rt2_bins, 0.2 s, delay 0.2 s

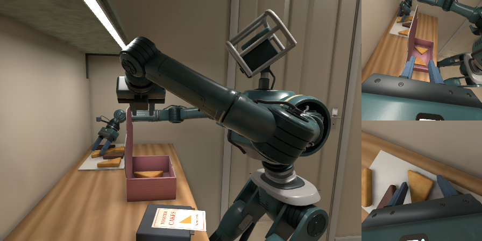R 659 -433 884, 54 33 -77, 51 -86 -1, 75. L 494 129 1148, -11 -79 -60, -99 14 0, 34. Base. Camera 564 771 1224, -26 -95 -16, -96 26 2

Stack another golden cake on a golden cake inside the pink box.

0 128 128 128 128 128 128 95 128 128 128 128 128 128 176 128 128 128
